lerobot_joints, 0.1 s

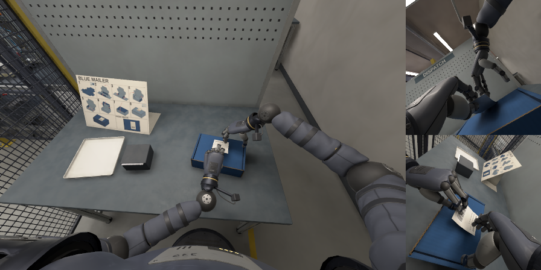R joints 55 38 -64 92 77 -65 -27, 536 -113 128, -4 -10 -99, 33 94 -10, 70, tips 15 5 124, 21 89 125, 4 90 125, -13 89 122, -27 92 108. L joints 3 10 -57 98 -90 -48 94, 485 -44 126, 85 -13 -50, -50 8 -86, 0, tips 15 -43 123, 24 -53 125, 7 -54 124, -10 -43 56, -22 -42 51. Torso joints 824. Base. Head 4 51. Camera 126 6 679, 63 5 -78, 8 -100 0
{"right_j1.pos": 55.0, "right_j2.pos": 37.6, "right_j3.pos": -64.0, "right_j4.pos": 91.6, "right_j5.pos": 76.6, "right_j6.pos": -65.0, "right_j7.pos": -26.6, "right_grip.pos": 73, "right_thumb_x.pos": 15.2, "right_thumb_y.pos": 4.5, "right_thumb_z.pos": 124.1, "right_index_x.pos": 20.9, "right_index_y.pos": 89.3, "right_index_z.pos": 125.4, "right_middle_x.pos": 4.0, "right_middle_y.pos": 89.6, "right_middle_z.pos": 125.4, "right_ring_x.pos": -12.7, "right_ring_y.pos": 89.4, "right_ring_z.pos": 121.5, "right_little_x.pos": -27.4, "right_little_y.pos": 91.7, "right_little_z.pos": 108.4, "left_j1.pos": 3.0, "left_j2.pos": 9.7, "left_j3.pos": -56.7, "left_j4.pos": 97.9, "left_j5.pos": -90.1, "left_j6.pos": -48.4, "left_j7.pos": 94.1, "left_grip.pos": 0, "left_thumb_x.pos": 15.3, "left_thumb_y.pos": -43.1, "left_thumb_z.pos": 123.3, "left_index_x.pos": 23.8, "left_index_y.pos": -53.2, "left_index_z.pos": 125.0, "left_middle_x.pos": 6.9, "left_middle_y.pos": -54.0, "left_middle_z.pos": 124.2, "left_ring_x.pos": -9.9, "left_ring_y.pos": -42.8, "left_ring_z.pos": 55.7, "left_little_x.pos": -21.9, "left_little_y.pos": -41.9, "left_little_z.pos": 50.9, "t1.pos": 823.6, "forward.pos": 0.0, "left.pos": 0.0, "turn_left.pos": 0.0, "pan.pos": 4.3, "tilt.pos": 50.9}

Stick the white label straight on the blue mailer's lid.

{"right_j1.pos": 54.2, "right_j2.pos": 35.7, "right_j3.pos": -64.7, "right_j4.pos": 90.2, "right_j5.pos": 75.0, "right_j6.pos": -63.7, "right_j7.pos": -26.3, "right_grip.pos": 73, "right_thumb_x.pos": 15.3, "right_thumb_y.pos": 4.7, "right_thumb_z.pos": 124.1, "right_index_x.pos": 20.7, "right_index_y.pos": 88.8, "right_index_z.pos": 125.2, "right_middle_x.pos": 3.9, "right_middle_y.pos": 89.5, "right_middle_z.pos": 125.5, "right_ring_x.pos": -12.6, "right_ring_y.pos": 89.5, "right_ring_z.pos": 121.5, "right_little_x.pos": -27.3, "right_little_y.pos": 91.2, "right_little_z.pos": 108.1, "left_j1.pos": 2.4, "left_j2.pos": 10.2, "left_j3.pos": -57.7, "left_j4.pos": 96.3, "left_j5.pos": -92.3, "left_j6.pos": -49.5, "left_j7.pos": 97.1, "left_grip.pos": 0, "left_thumb_x.pos": 17.2, "left_thumb_y.pos": -59.1, "left_thumb_z.pos": 116.6, "left_index_x.pos": 21.7, "left_index_y.pos": -44.7, "left_index_z.pos": 121.6, "left_middle_x.pos": 5.6, "left_middle_y.pos": -47.6, "left_middle_z.pos": 121.4, "left_ring_x.pos": -10.0, "left_ring_y.pos": -43.0, "left_ring_z.pos": 55.5, "left_little_x.pos": -21.6, "left_little_y.pos": -41.9, "left_little_z.pos": 51.0, "t1.pos": 823.6, "forward.pos": 0.0, "left.pos": 0.0, "turn_left.pos": 0.0, "pan.pos": 4.3, "tilt.pos": 50.9}
